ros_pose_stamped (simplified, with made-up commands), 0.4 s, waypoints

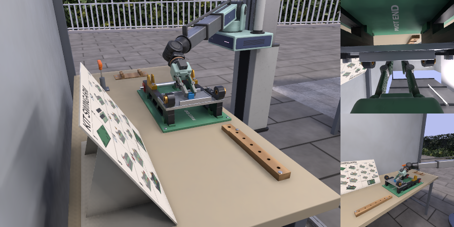R 667 750 905, 2 87 -49, -100 2 0, 21. Base. Camera 1019 1576 1237, -28 -86 -43, -95 33 -3
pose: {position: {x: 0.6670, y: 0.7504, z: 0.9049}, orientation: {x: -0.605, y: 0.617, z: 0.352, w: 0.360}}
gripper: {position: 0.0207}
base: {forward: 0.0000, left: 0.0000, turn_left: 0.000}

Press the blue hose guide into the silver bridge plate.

pose: {position: {x: 0.6670, y: 0.7504, z: 0.9069}, orientation: {x: -0.607, y: 0.618, z: 0.350, w: 0.356}}
gripper: {position: 0.0319}
base: {forward: -0.0001, left: 0.0005, turn_left: 0.000}
